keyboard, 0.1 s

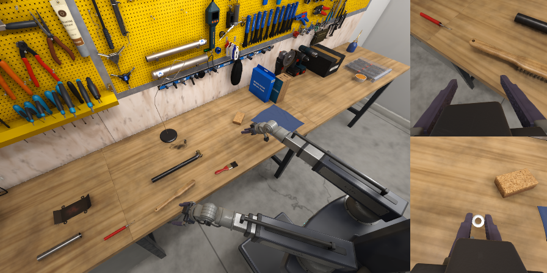R 253 963 829, -44 74 51, 76 -1 65, 22. L -148 963 290, -64 74 20, 30 0 95, 80. Camera 1930, -1 78 63, 100 1 0

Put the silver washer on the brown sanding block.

R> a2 w22 e1 x22
